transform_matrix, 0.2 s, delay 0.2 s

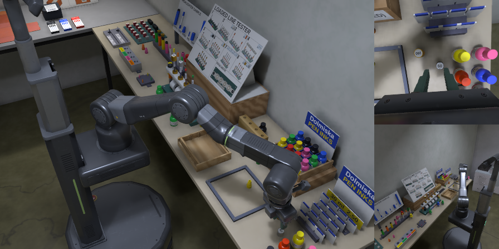R 404 -686 73, 20 1 -98, 0 -100 -1, 33. Base. Camera -170 -1174 1088, 33 68 -65, 89 -45 -1
matrix: 0.980 -0.004 0.199 0.404 -0.006 -1.000 0.007 -0.686 0.199 -0.008 -0.980 0.073; gripper: 0.033
base: 0.000 0.000 0.000

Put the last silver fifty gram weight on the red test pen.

matrix: 0.979 -0.004 0.206 0.405 -0.005 -1.000 0.004 -0.696 0.206 -0.005 -0.979 0.066
